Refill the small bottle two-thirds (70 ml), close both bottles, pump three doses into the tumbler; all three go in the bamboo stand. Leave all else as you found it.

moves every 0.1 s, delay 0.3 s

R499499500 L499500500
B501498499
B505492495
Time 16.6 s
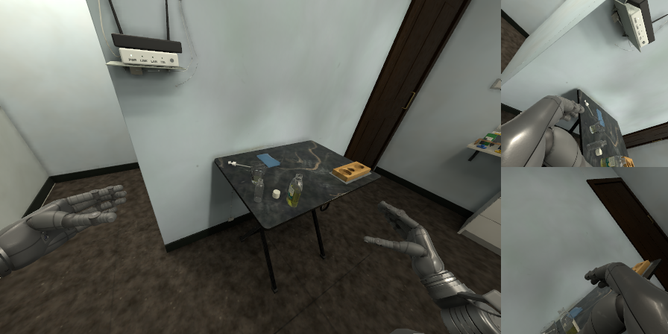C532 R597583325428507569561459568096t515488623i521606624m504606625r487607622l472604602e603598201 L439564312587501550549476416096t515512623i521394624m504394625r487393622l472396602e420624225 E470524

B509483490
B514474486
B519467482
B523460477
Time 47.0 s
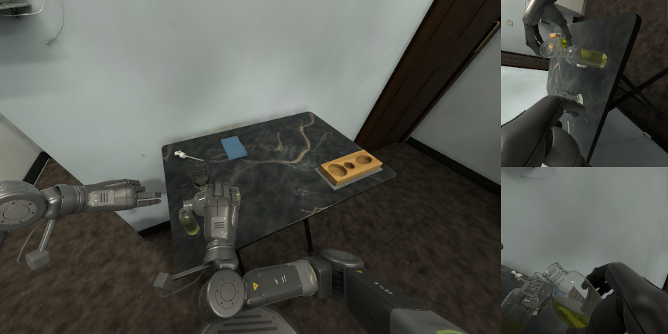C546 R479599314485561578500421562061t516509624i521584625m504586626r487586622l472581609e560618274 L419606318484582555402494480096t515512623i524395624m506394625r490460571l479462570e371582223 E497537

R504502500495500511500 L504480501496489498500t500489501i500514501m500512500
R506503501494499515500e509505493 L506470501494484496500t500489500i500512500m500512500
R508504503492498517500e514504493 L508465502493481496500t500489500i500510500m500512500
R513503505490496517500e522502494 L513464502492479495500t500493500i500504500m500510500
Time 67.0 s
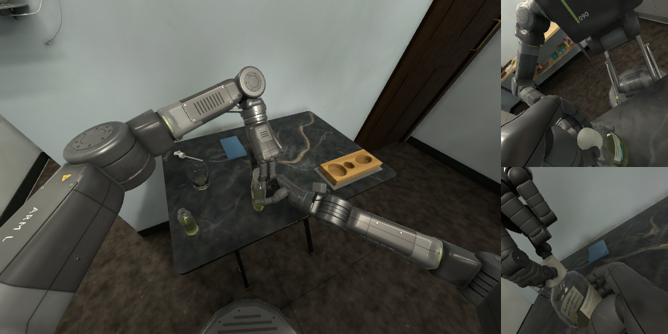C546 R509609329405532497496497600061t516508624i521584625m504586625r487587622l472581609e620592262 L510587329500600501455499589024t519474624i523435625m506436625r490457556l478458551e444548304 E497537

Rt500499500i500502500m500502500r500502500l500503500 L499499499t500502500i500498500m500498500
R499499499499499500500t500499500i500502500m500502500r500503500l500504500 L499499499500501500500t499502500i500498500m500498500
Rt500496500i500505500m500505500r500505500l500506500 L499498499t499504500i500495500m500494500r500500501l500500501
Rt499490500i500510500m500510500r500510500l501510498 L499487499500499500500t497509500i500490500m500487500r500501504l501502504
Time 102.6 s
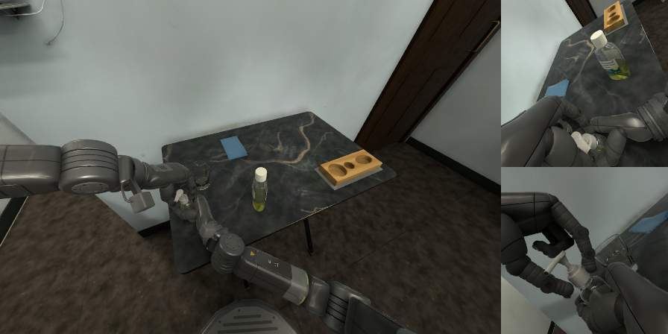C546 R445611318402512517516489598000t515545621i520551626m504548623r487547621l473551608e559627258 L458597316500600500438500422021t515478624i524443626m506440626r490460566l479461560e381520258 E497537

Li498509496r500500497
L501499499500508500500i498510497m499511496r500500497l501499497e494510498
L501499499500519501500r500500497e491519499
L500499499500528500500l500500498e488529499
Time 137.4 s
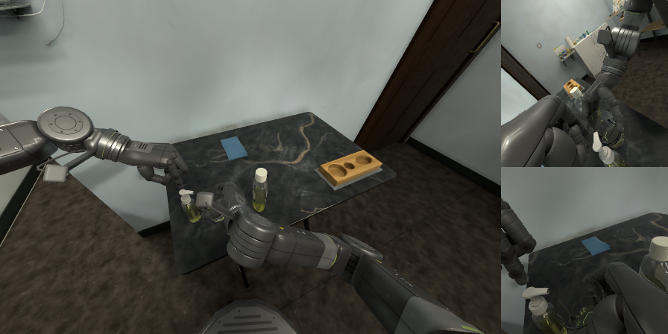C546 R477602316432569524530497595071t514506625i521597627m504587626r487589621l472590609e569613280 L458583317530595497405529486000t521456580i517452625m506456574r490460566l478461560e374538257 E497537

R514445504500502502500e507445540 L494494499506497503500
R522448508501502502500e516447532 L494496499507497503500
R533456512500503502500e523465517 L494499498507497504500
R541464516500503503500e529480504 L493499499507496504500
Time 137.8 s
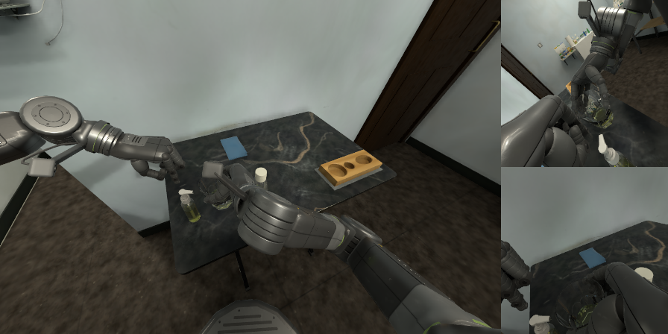C546 R482582317430567525532498595071t515506625i521597627m503587626r487589621l472590609e567602291 L457579317528596500405528486000t521456580i517452625m506456574r490460566l478461560e374537255 E497537

R547476518500503503500e539493494 L493499499507496504500
R551485520501503502500 L492499499508496503500
R553493521501503502500 L493500498507497503500
R553498521501502502500 L493499499507497504500
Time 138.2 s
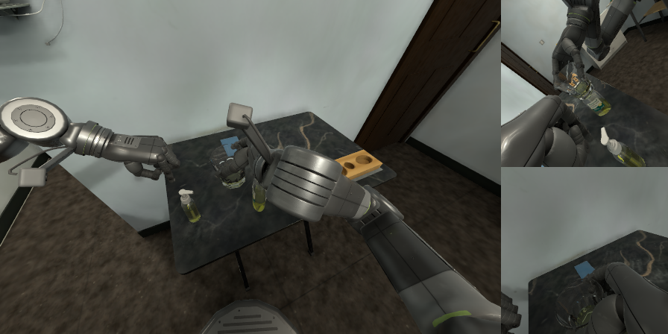C546 R493565321429565528535499594071t515506625i521597627m503587626r487589621l472590609e575586299 L454578317523597511404525484000t521456580i517452625m506456574r490460566l478461560e372537250 E497537

R553503521500502503500 L493499499507497504500
R553505521500503502500e547508465 L493499499507497504500
R552508520501503502500e542508462 L493499499507497503500
R552511520501503502500e535511460 L493499499507497504500
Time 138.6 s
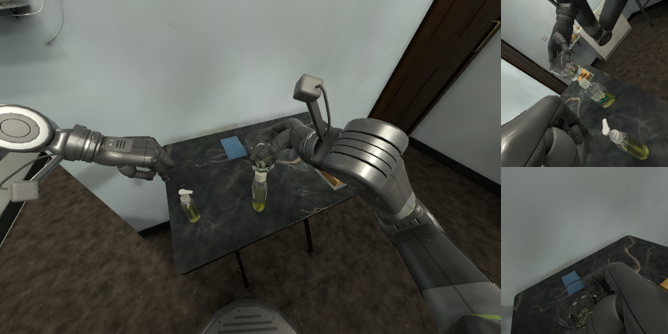C546 R513561330428563531538499592071t515506625i521597627m503587626r487589621l472590609e593588292 L450578317518596521404522481000t521456580i517452625m506456574r490460566l478461560e370538245 E497537

R552515520e530512460 L492500499507496504500
R551516521500502502500e528508461 L492499499507496504500
R550518520501502502500 L492500499507497503500
R549520519 L493500499507497503500
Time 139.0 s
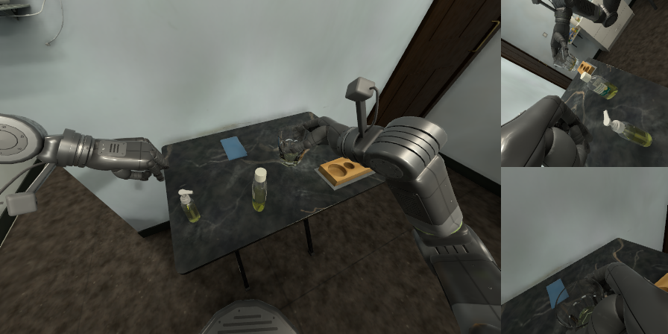C546 R533565338428560533541500591071t515506625i521597627m503587626r487589621l472590609e609592277 L447578318512594531404520479000t521456580i517452625m506456574r490460566l478461560e368540241 E497537

R548522519500502501500 L493500499507497503500
R547523519500502501500 L492499499508497504500
R547525519500502501500 L492499499507497504500
R546525518501502501500 L493499498507496503500
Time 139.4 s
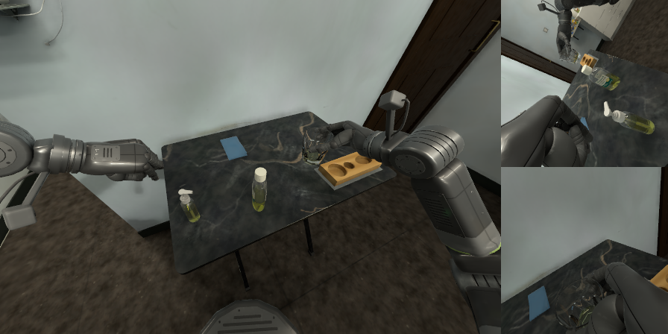C546 R553572346427559535543500590071t515506625i521597627m503587626r487589621l472590609e619594262 L443578318507591540404517476000t521456580i517452625m506456574r490460566l478461560e367542237 E497537

R547525519501502501500t500519499i499495501 L493499499506497503500
R545525518500502501500 L494500499506497503500
R540526516500502501500 L495500499505498503500
R531526512 L496500499504498502500
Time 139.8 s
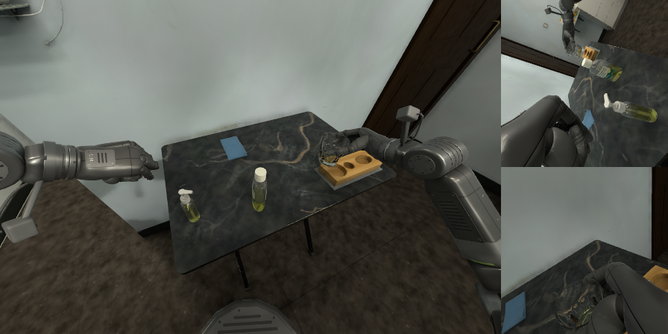C546 R571582354427557536545501589071t515506625i521597627m503587626r487589621l472590609e624594252 L440578319500587549405515474000t521456580i517452625m506456574r490460566l478461560e366544233 E497537

R518524507 L496499499503498501500
R507521502 L496499499502499501500
R501513499
L499500499501500501500
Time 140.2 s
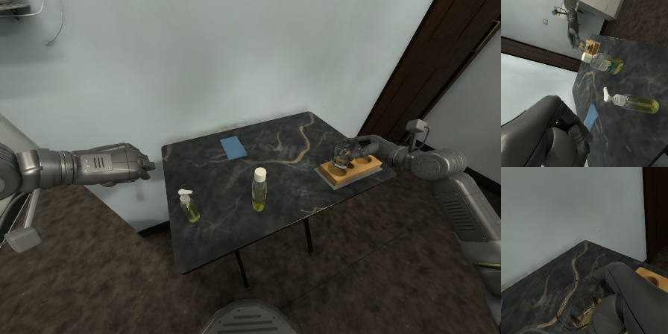C546 R587593361426556538547501588071t514506625i520597627m503587626r487589621l472590609e624595248 L438578319496583555405514472000t521456580i517452625m506456574r490460566l478461560e365546230 E497537

Rt503519500
L500499499
R499498499
hold
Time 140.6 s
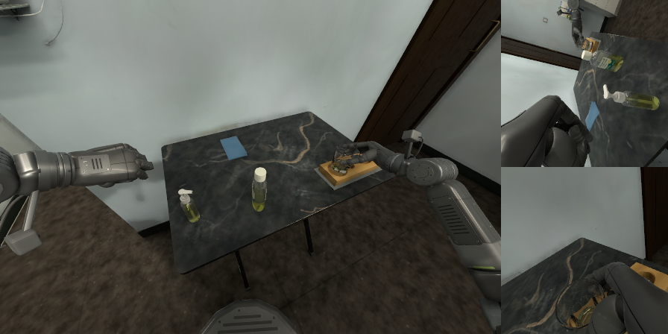C546 R589599362427556538547501588071t514506625i520597627m503587626r487589621l472590609e623597247 L437578319494582557405513471000t521456580i517452625m506456574r490460566l478461560e365547229 E497537

hold
hold
hold
hold
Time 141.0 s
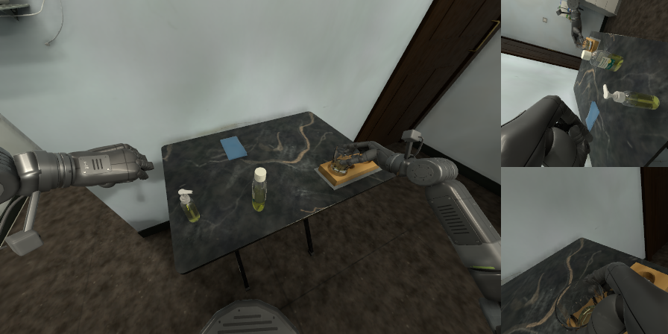C546 R589599362427556538547501588071t515505625i520597627m503587626r487589621l472590609e623597247 L437578319494582557405513471000t521456580i517452625m506456574r490460566l478461560e365547229 E497537

hold
hold
hold
R500499499
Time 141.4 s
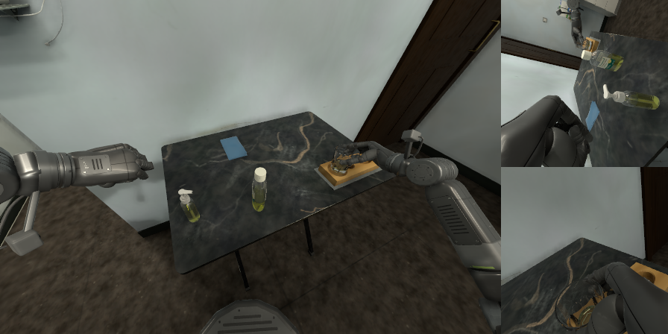C546 R589599362427556538547501588071t515505625i520597627m503587626r487589621l472590609e623597247 L437578319494582557405513471000t521456580i517452625m506456574r490460566l478461560e365547229 E497537

R500501499501500501500t501520499i501496501
R500503500502500502500
R500504500
R500504499
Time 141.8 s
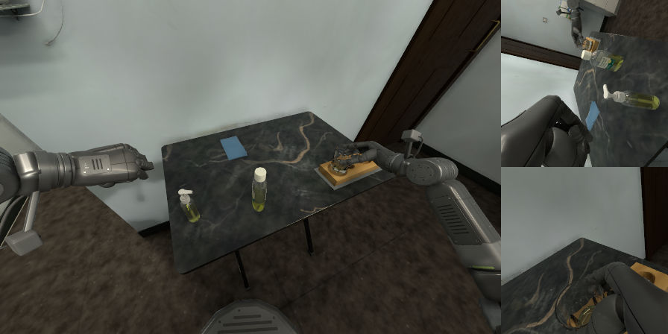C546 R589599362427556538547501588071t515505625i520597627m503587626r487589621l472590609e623597247 L437578319494582557405513471000t521456580i517452625m506456574r490460566l478461560e365547229 E497537

R499505499
R499505499
R500505499
R500505499
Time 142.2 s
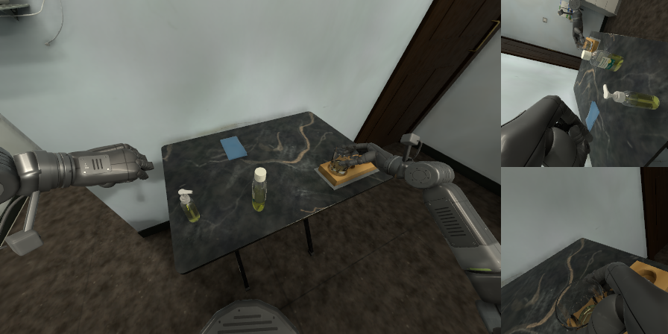C546 R589601362426554539547500588071t514506625i521597627m503587626r487589621l472590609e622599246 L437578319494582557405513471000t521456580i517452625m506456574r490460566l478461560e365547229 E497537

R500505499
R500504499
R500504499
R500504499
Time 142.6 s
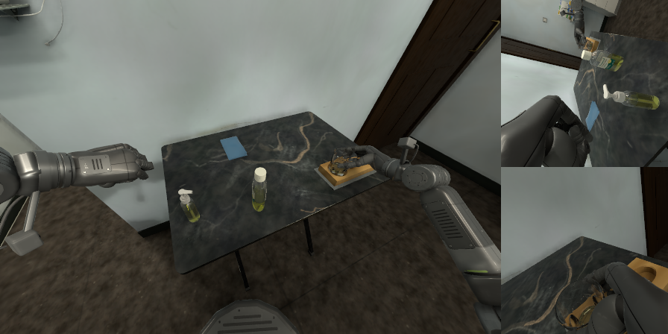C546 R589603362426554539547501588071t514506625i521597627m503587626r487589621l472590609e622600246 L437578319494582557405513471000t521456580i517452625m506456574r490460566l478461560e365547229 E497537

R500505499
R500504499
hold
R500498499
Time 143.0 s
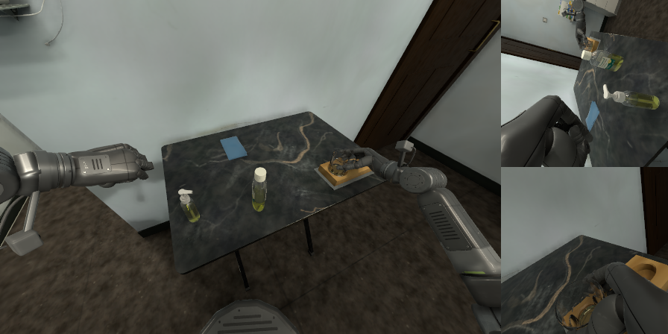C546 R589606362426554539547501588071t514506625i521597627m503587626r487589621l472590609e621600245 L437578319494582557405513471000t521456580i517452625m506456574r490460566l478461560e365547229 E497537

R500498500
hold
hold
hold
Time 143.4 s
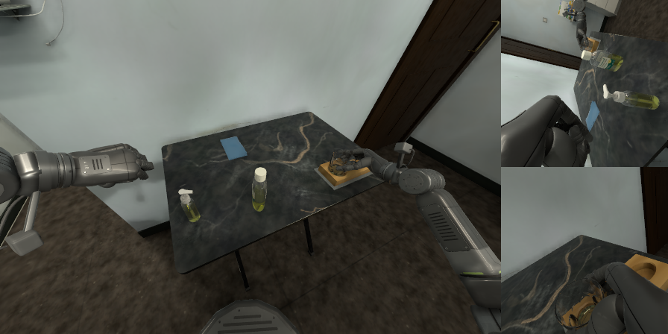C546 R589606362426554539547500588071t515506625i521598627m504587626r487589621l472590609e621601245 L437578319494582557405513471000t521456580i517452625m506456574r490460566l478461560e365547229 E497537

hold
R500499499499500501500t501515500m501492499
Rt500506500i500499500m500497500
Rt500499500i500501500m500501500
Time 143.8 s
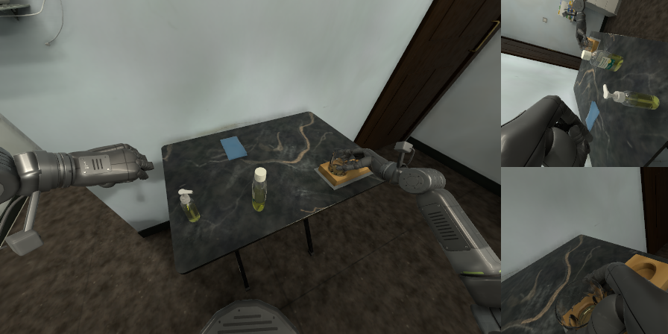C546 R589606362426554539547500588071t515506625i521597627m503587626r487589621l472590609e621601245 L437578319494582557405513471000t521456580i517452625m506456574r490460566l478461560e365547229 E497537

Rt500499500i500501500r500502500l500501500
Rt500499500i500502499m500503500r500503500
R500499500t500499500m500503500r500504500l500502499
Rt500495500i500502499m500506500r500506500l500505498
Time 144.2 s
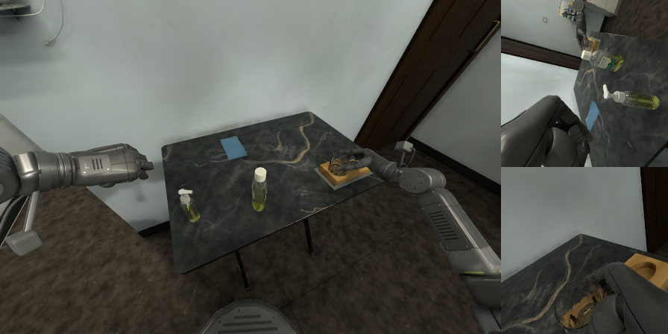C546 R589606362425554539547502588073t515504625i521597627m504587626r487589621l472590609e621601245 L437578319494582557405513471000t521456580i517452625m506456574r490460566l478461560e365547229 E497537

R501498499t501487499i500504499m500515500r500513500l500511495
R507493496t501487499i500505499l500511495
R514485492501500499500t501492499i500505499r500508500
R521477489m500503499
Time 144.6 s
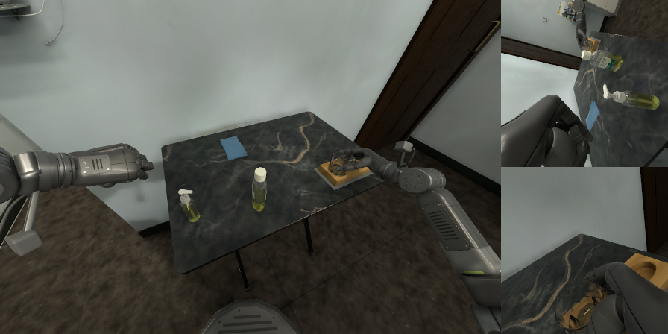C546 R589606362425554539547502588079t514501625i521599626m504591626r487593622l472593608e621601246 L437578319494582557405513471000t521456580i517452625m506456574r490460566l478461560e365547229 E497537

R523471487t500501500
R521466488i500501500
R517464490500499500500
R512468493i499500500
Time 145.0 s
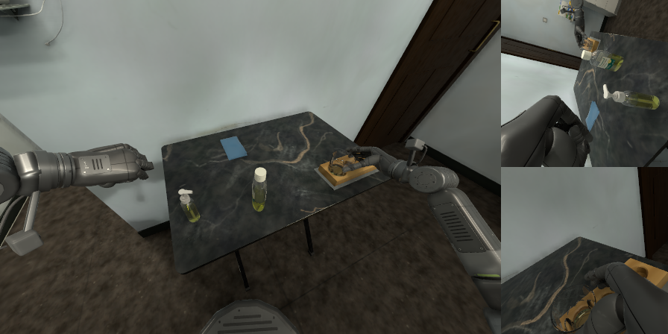C546 R594602359426554539547501588096t515489623i521605624m504604626r487605622l472603603e624597243 L437578319494582557405513471000t521456580i517452625m506456574r490460566l478461560e365547229 E497537

R508476496i500499500
R504486498
hold
hold
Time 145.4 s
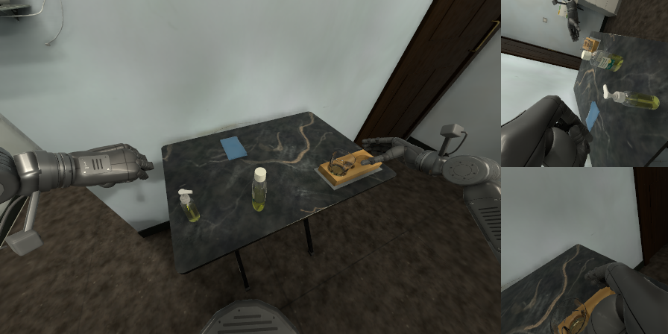C546 R601589356426554539547500588096t515490623i521606624m504604625r487605622l472603603e629590241 L437578319494582557405513471000t521456580i517452625m506456574r490460566l478461560e365547229 E497537

hold
hold
hold
R499500498
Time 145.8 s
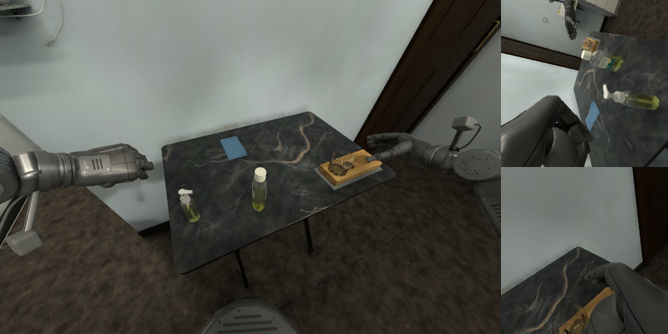C546 R602585355426554539546501589096t515490623i521604624m504604625r487605622l472603603e630589241 L437578319494582557405513471000t521456580i517452625m506456574r490460566l478461560e365547229 E497537

hold
hold
hold
hold
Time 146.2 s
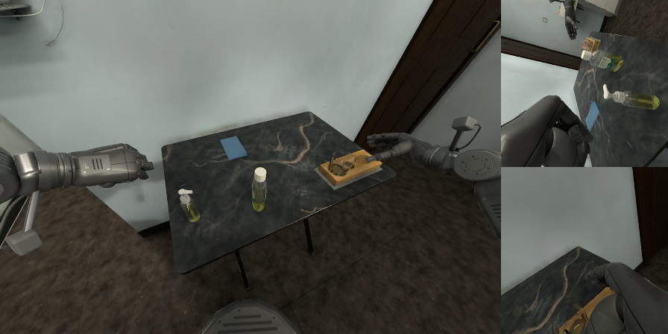C546 R602586355426554539546501589096t515490623i521604624m504604625r487605622l472603603e630589241 L437578319494582557405513471000t521456580i517452625m506456574r490460566l478461560e365547229 E497537

hold
Rt500499500i501500500m501500500r500492501l500498501
Ri502501500m502501500r500463495l502480506
Rt500498500m502502500r501442473l505449498
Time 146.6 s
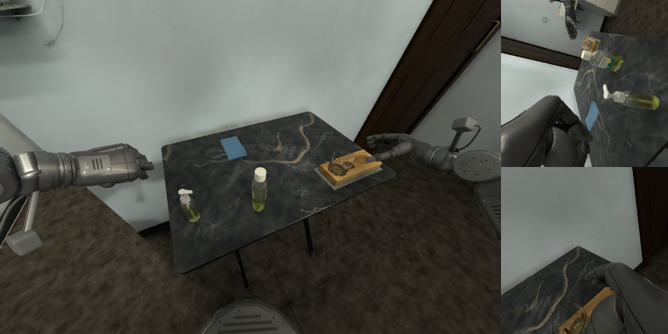C546 R602586355426554539546501589096t515490623i521604624m504604625r487605622l472603603e630589241 L437578319494582557405513471000t521456580i517452625m506456574r490460566l478461560e365547229 E497537

Ri502501500m502502500r503446450l507438471
Rr500471454l505458452
Rr501493471l502484461
Rr500500489l500500483
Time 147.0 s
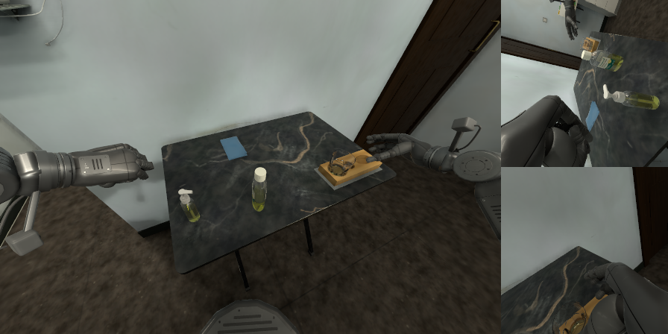C546 R602586355425554539546501589096t515488623i523605624m505605625r490568616l474581609e630589241 L437578319494582557405513471000t521456580i517452625m506456574r490460566l478461560e365547229 E497537

Rr500501496l501500497
Rr500500498l501500498
hold
hold
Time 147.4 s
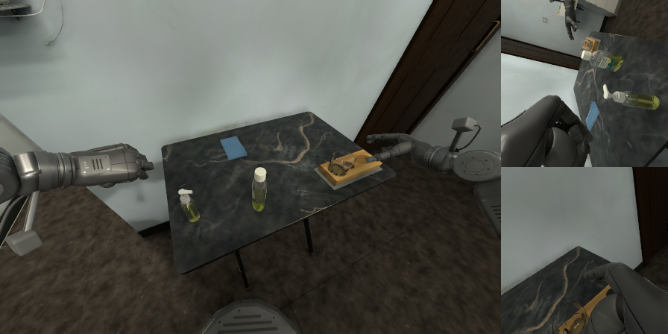C546 R602586355425554539546501589096t515488623i524606624m506606625r490540568l479538563e630589241 L437578319494582557405513471000t521456580i517452625m506456574r490460566l478461560e365547229 E497537

Rl500501499
hold
hold
hold
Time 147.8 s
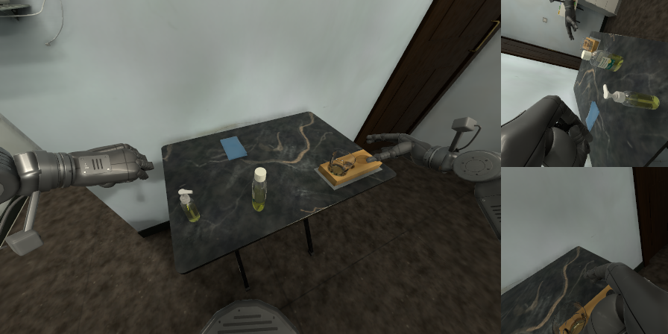C546 R602586355426554539546501589096t515488623i524606624m506606625r490540567l479538561e630589241 L437578319494582557405513471000t521456580i517452625m506456574r490460566l478461560e365547229 E497537

Rl500500499
hold
hold
hold
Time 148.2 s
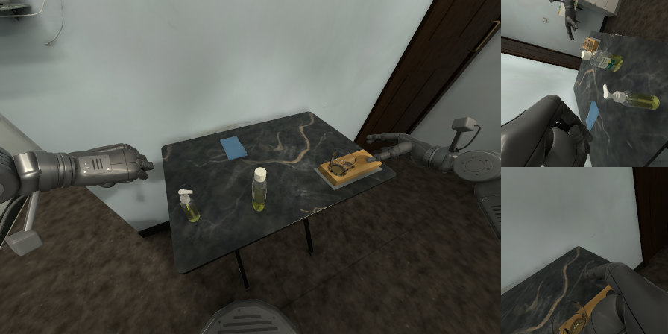C546 R602586355426554539546501589096t515488623i524606624m506606625r490540566l479539560e630589241 L437578319494582557405513471000t521456580i517452625m506456574r490460566l478461560e365547229 E497537

hold
hold
hold
R486495496499499499500t500508501i500494501m500496500
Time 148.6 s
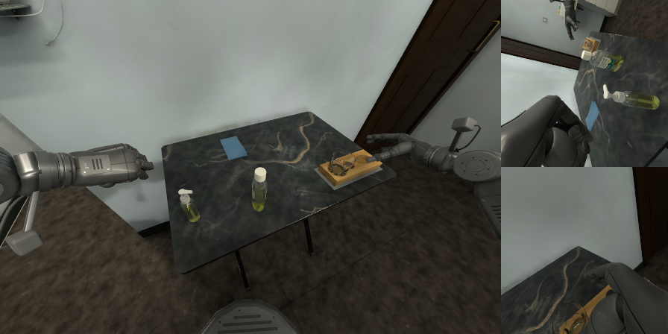C546 R602586355426554539546501589096t515488623i524606624m506606625r490540566l478539560e630589241 L437578319494582557405513471000t521456580i517452625m506456574r490460566l478461560e365547229 E497537

R471490492499497497500t500514501i500488501m500490500
R456484488499495495500t500516501i500486501m500488500
R449482486498493495500t500513500i500488500m500488500
R445482485497493495500t500506500i500496500m500488500
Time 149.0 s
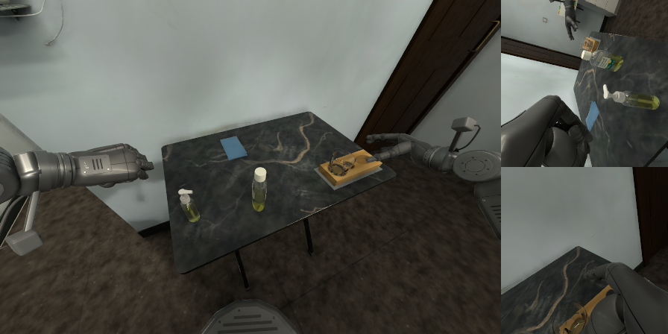C546 R600585354426555538546501589096t515489623i524604625m506606625r490540566l478539560e630589241 L437578319494582557405513471000t521456580i517452625m506456574r490460566l478461560e365547229 E497537

R443483484497493494500t500504500i500496500m500495500
R442485484498493494500i500496500m500495500
R442487484499493495500t500505500i500499500m500501500r500500499
R443490484499493495500t500510500i500497500m500497500r500501498l501501498
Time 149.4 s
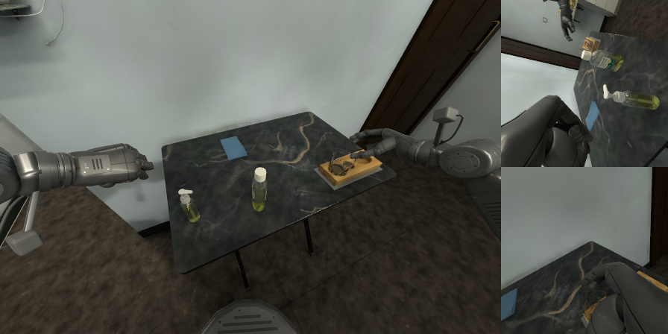C546 R582579349427560531539501592068t515506624i524589626m506591625r490540566l478539560e631585245 L437578319494582557405513471000t521456580i517452625m506456574r490460566l478461560e365547229 E497537

R442491483498493495500t500502500i500499500m500499500r500501500l501500500
R441493483498494495500t500497500m500498500
R441495483499494495500r500500501l500500501
R441497483499494495500
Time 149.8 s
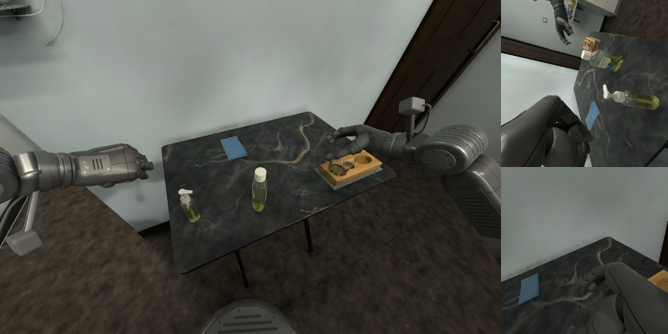C546 R559575343429567523531500595061t515511624i524587626m506587625r490540566l479539559e628585255 L437578319494582557405513471000t521456580i517452625m506456574r490460566l478461560e365547229 E497537

R441498483499494495500
R442499483499494495500
R442500483499494495500
R442501484499494495500
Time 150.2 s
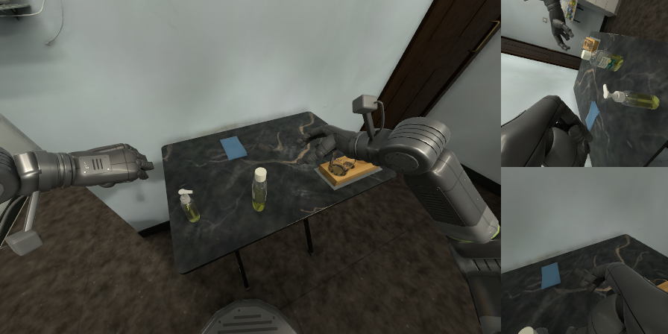C546 R536573336433572516523500597062t515509624i524585626m506586625r490540566l479539559e617587272 L437578319494582557405513471000t521456580i517452625m506456574r490460566l478461560e365547229 E497537

R442502484499493494500
R442504483500493494500
R443505482500493494500
R443506483500493494500e448492521
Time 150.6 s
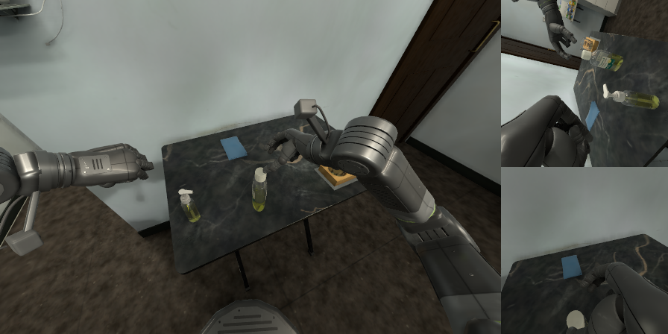C546 R513574330437577509515500599062t515508624i524585626m506586625r490540566l479539559e599587288 L437578319494582557405513471000t521456580i517452625m506456574r490460566l478461560e365547229 E497537

R443506483500493494500e450488518
R443508483500493494500e457477518
R447510484500493495500e465469517
R460513489500496496500e475478511
